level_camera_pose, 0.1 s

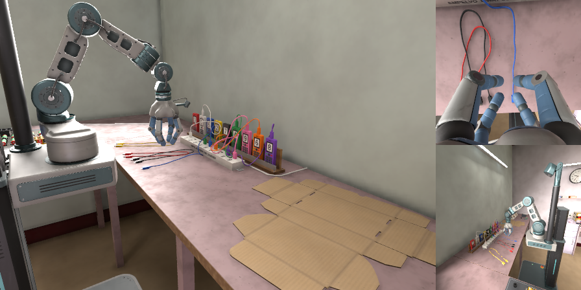R -203 317 1086, 1 100 1, -25 1 -97, 32, tips 0 -25 157, 25 0 158, 0 26 157, -26 0 157. Base. Camera 416, 0 30 95, 100 -1 0
R449579521501600501475501403032t500500500i500500500m500500500r500500500 B500500500

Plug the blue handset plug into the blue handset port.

R443582516486599492475488404032m500500501
